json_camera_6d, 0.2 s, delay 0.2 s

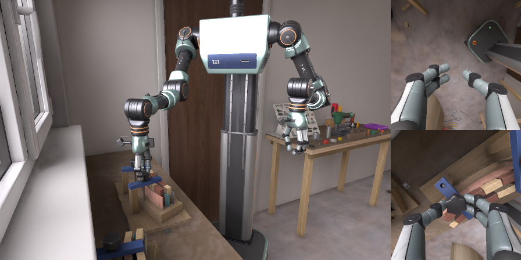R -186 157 861, 1 97 25, 7 -25 97, 28, tips 0 -23 145, 12 22 146, -12 23 146. L 376 73 932, 0 97 25, -33 -24 91, 23, tips 0 21 145, 12 -19 146, -12 -19 146. Base. Camera 1320, -1 -97 -25
{"right": {"position": [-0.186, 0.157, 0.861], "rotation": [-0.998, -0.010, 0.068, 0.068, -0.249, 0.966], "gripper": 0.028, "thumb": [0.000, -0.023, 0.145], "index": [0.012, 0.022, 0.146], "middle": [-0.012, 0.023, 0.146]}, "left": {"position": [0.376, 0.073, 0.932], "rotation": [-0.945, 0.085, -0.317, -0.328, -0.238, 0.914], "gripper": 0.023, "thumb": [0.000, 0.021, 0.145], "index": [0.012, -0.019, 0.146], "middle": [-0.012, -0.019, 0.146]}, "base": [0.000, 0.000, 0.000]}

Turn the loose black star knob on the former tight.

{"right": {"position": [-0.187, 0.156, 0.861], "rotation": [-0.991, -0.027, 0.130, 0.133, -0.252, 0.959], "gripper": 0.032, "thumb": [0.000, -0.026, 0.145], "index": [0.012, 0.024, 0.146], "middle": [-0.012, 0.025, 0.146]}, "left": {"position": [0.375, 0.073, 0.932], "rotation": [-0.945, 0.085, -0.316, -0.328, -0.238, 0.914], "gripper": 0.024, "thumb": [0.000, 0.022, 0.145], "index": [0.012, -0.019, 0.146], "middle": [-0.012, -0.019, 0.146]}, "base": [0.000, 0.000, 0.000]}
